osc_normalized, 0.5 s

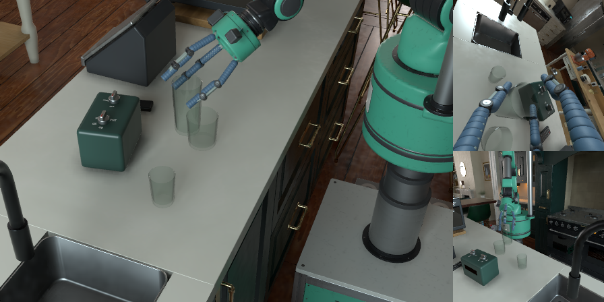R 531 549 234, 55 62 -56, 38 41 83, 77. Camera 27 1616 1024, 26 -73 -63, -93 -36 3

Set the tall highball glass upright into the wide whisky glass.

[0.028, -0.493, -0.002, 0.001, 0.000, -0.130, -0.05]
